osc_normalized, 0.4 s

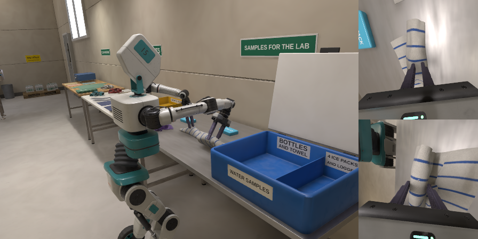R 469 -177 81, -56 1 -83, 83 -2 -56, 57. L 546 182 72, 18 0 -98, -98 2 -18, 20. Base. Camera -485 -1424 687, 48 83 -28, 85 -52 -7

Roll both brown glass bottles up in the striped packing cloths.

[-0.006, 0.004, 0.019, 0.011, 0.152, -0.001, 0.26, 0.010, 0.000, -0.055, 0.000, 0.000, 0.000, 0.69, 0.000, 0.000, 0.000]
